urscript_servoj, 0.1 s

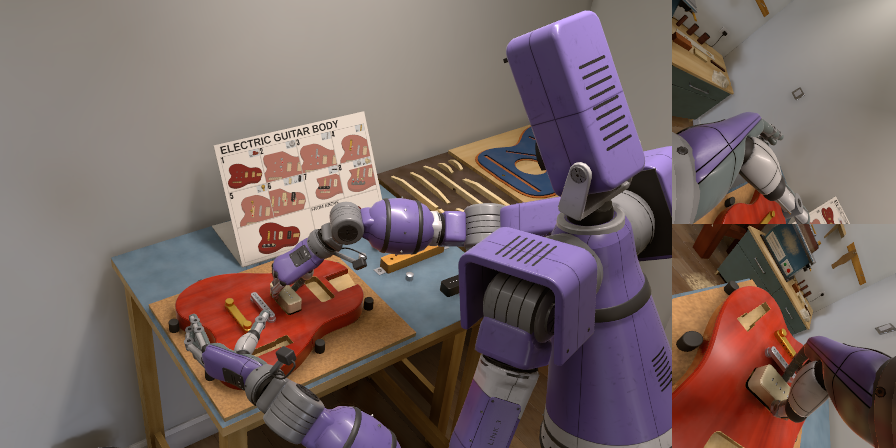R joints 72 -3 -56 56 43 -51 -38, 602 133 89, 39 -10 -92, 24 97 0, 18, tips 15 23 124, 15 68 125, 6 45 63, -10 43 56. L joints 6 26 48 115 83 -51 54, 431 432 309, 72 -70 0, -69 -71 12, 96, tips 15 12 123, 21 -106 124, 4 -106 125, -13 -107 122. Torso joints 490. Base. Camera -307 1029 1181, 53 -62 -58, -73 -68 5
servoj([1.2625, -0.0593, -0.9859, 0.9843, 0.7424, -0.8988, -0.6611]) # right
rq_move(207) # right
set_thumb([0.015, 0.023, 0.124]) # right
set_index([0.015, 0.068, 0.125]) # right
set_middle([0.006, 0.045, 0.063]) # right
set_ring([-0.010, 0.043, 0.056]) # right
servoj([0.0980, 0.4579, 0.8454, 2.0076, 1.4508, -0.8838, 0.9509]) # left
rq_move(0) # left
set_thumb([0.015, 0.012, 0.123]) # left
set_index([0.021, -0.106, 0.124]) # left
set_middle([0.004, -0.106, 0.125]) # left
set_ring([-0.013, -0.107, 0.122]) # left
set_torso([0.490])
set_base([0.000, 0.000, 0.0000])

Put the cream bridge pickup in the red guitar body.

servoj([1.2805, -0.0479, -1.0276, 0.9802, 0.7703, -0.8783, -0.6418]) # right
rq_move(248) # right
set_thumb([0.016, 0.038, 0.121]) # right
set_index([0.017, 0.054, 0.122]) # right
set_middle([0.006, 0.044, 0.063]) # right
servoj([0.0983, 0.4585, 0.8466, 2.0086, 1.4518, -0.8841, 0.9520]) # left
